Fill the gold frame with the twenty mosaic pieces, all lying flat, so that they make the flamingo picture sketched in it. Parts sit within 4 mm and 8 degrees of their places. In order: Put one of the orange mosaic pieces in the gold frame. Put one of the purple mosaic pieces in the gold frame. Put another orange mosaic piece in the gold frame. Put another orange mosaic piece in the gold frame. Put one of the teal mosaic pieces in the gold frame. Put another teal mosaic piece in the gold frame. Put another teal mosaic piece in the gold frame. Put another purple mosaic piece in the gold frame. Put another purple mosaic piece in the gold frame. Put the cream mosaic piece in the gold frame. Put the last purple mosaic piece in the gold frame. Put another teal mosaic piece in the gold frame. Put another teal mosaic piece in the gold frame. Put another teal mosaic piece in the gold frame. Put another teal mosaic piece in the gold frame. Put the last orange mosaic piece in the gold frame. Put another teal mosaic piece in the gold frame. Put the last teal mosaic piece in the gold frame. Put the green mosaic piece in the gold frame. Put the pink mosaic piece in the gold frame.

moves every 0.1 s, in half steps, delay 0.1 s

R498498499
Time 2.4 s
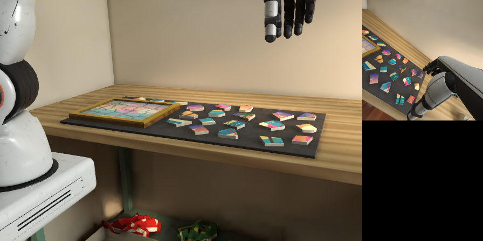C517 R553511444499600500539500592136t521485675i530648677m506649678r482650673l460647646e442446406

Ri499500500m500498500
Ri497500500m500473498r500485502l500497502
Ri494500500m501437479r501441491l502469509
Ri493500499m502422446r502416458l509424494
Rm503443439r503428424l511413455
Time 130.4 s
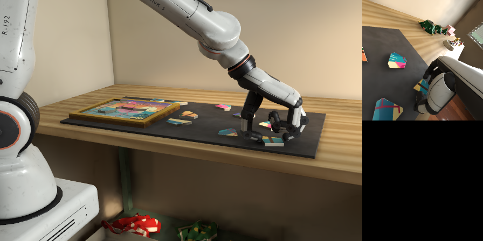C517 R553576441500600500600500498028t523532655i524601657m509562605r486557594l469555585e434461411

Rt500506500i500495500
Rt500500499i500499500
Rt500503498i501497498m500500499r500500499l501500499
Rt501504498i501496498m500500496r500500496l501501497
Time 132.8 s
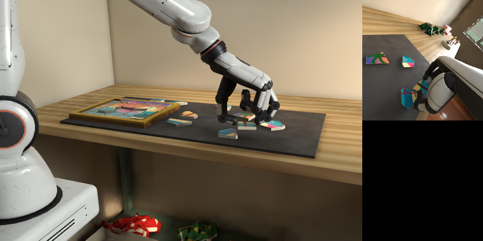C517 R536568453501600500600499491023t524535655i524596657m509564589r485561580l468559573e421459409

R392500567501512503500
R391502569501510503500
R392502567500510504500
R392502567500512504500
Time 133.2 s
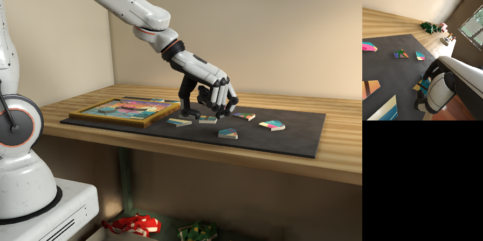C517 R513568467502600500598498482023t524535655i524596657m509564589r485561580l468559573e412458405

R392502567500512504500
R392502567500510504500
R391502569502510505500
R391500569501510507500
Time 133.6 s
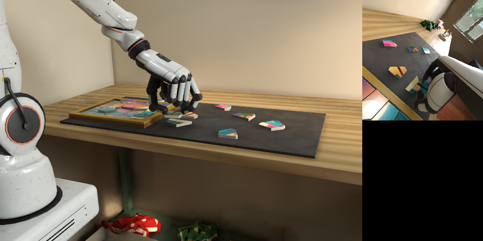C517 R490568482503600500596497473023t524535655i524596657m509564589r485561580l468559573e412458404

R391500569499510506500
R392500567500510504500
R392500567500512504500
R390500568501512507500
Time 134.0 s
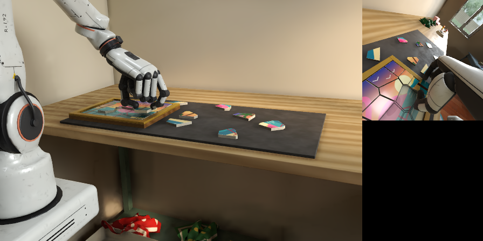C517 R467568497503600500594497465023t524535655i524596657m509564589r485561580l468559573e414458412

R391500569501510507500
R392498567500510504500
R396498564500510504500
R405502558500510504500
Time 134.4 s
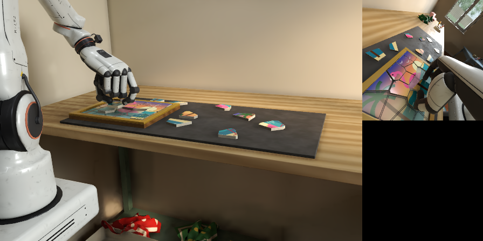C517 R444567512502600500590498456023t524535655i524596657m509564589r485561580l468559573e413461426

R423502548500508504500
R447504535
R469506519502502505500
R486504507
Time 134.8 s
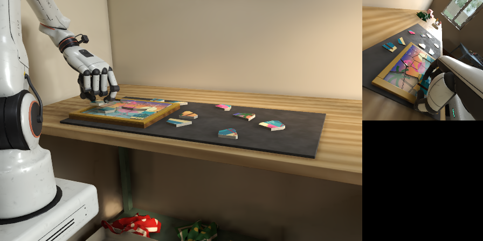C517 R429568521502600500588498452023t524535655i524596657m509564589r485561580l468559573e408465437

R497500503
hold
hold
hold
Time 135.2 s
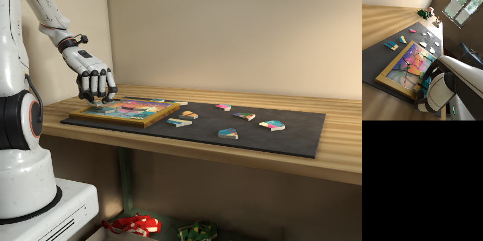C517 R428569522500600500587500452023t524535655i524596657m509564589r485561580l468559573e408465439

hold
R502498496
R504498495
hold
hold
